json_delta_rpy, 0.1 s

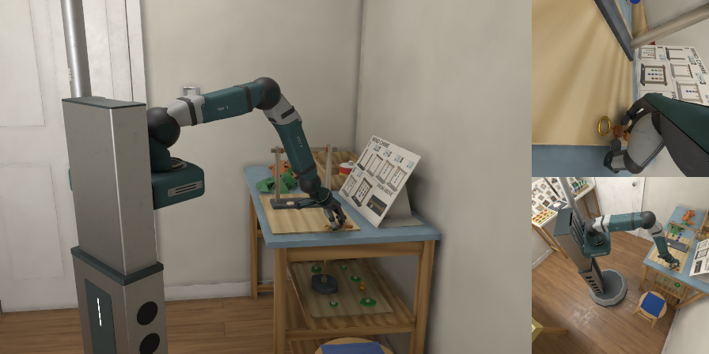R 684 -188 8, 12 -44 -89, 96 26 0, 18, tips 17 24 106, 17 70 107, 6 44 74. Base. Camera -661 -1048 648, 71 65 -27, 67 -74 0

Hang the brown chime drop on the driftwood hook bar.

{"arm": {"grip": 0.12, "thumb": {"thumb_x": 0.0, "thumb_y": 2.5, "thumb_z": 0.0}, "index": {"index_x": 0.1, "index_y": -2.0, "index_z": 0.4}}}
